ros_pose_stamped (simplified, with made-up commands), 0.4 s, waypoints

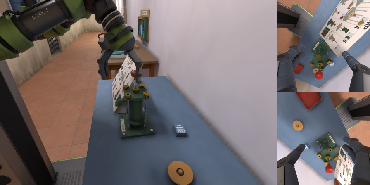R 409 -150 1079, 0 0 -100, -87 50 0, 100, tips 0 -59 146, 12 58 146, -12 58 146. L 411 150 1078, 0 0 -100, 87 50 0, 100, tips 0 59 146, 12 -58 147, -12 -58 147. Base. Camera 378 -581 1259, 18 85 -49, 98 -20 1
right_pose: {position: {x: 0.4091, y: -0.1503, z: 1.0786}, orientation: {x: -0.499, y: 0.867, z: -0.003, w: 0.000}}
right_gripper: {position: 0.1000}
right_thumb: {thumb_x: 0.0000, thumb_y: -0.0593, thumb_z: 0.1456}
right_index: {index_x: 0.0115, index_y: 0.0579, index_z: 0.1464}
right_middle: {middle_x: -0.0115, middle_y: 0.0579, middle_z: 0.1464}
left_pose: {position: {x: 0.4110, y: 0.1497, z: 1.0784}, orientation: {x: 0.502, y: 0.865, z: -0.001, w: 0.001}}
left_gripper: {position: 0.1003}
left_thumb: {thumb_x: 0.0000, thumb_y: 0.0593, thumb_z: 0.1457}
left_index: {index_x: 0.0115, index_y: -0.0581, index_z: 0.1470}
left_middle: {middle_x: -0.0115, middle_y: -0.0581, middle_z: 0.1470}
base: {forward: 0.0000, left: 0.0000, turn_left: 0.000}

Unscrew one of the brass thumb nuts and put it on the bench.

right_pose: {position: {x: 0.4093, y: -0.1565, z: 1.0777}, orientation: {x: -0.499, y: 0.867, z: -0.002, w: 0.002}}
right_gripper: {position: 0.0999}
right_thumb: {thumb_x: 0.0000, thumb_y: -0.0587, thumb_z: 0.1451}
right_index: {index_x: 0.0115, index_y: 0.0573, index_z: 0.1468}
right_middle: {middle_x: -0.0115, middle_y: 0.0573, middle_z: 0.1468}
left_pose: {position: {x: 0.4111, y: 0.1436, z: 1.0791}, orientation: {x: 0.500, y: 0.866, z: 0.000, w: 0.000}}
left_gripper: {position: 0.1002}
left_thumb: {thumb_x: 0.0000, thumb_y: 0.0589, thumb_z: 0.1459}
left_index: {index_x: 0.0115, index_y: -0.0585, index_z: 0.1470}
left_middle: {middle_x: -0.0115, middle_y: -0.0585, middle_z: 0.1470}
base: {forward: 0.0003, left: -0.0018, turn_left: -0.001}
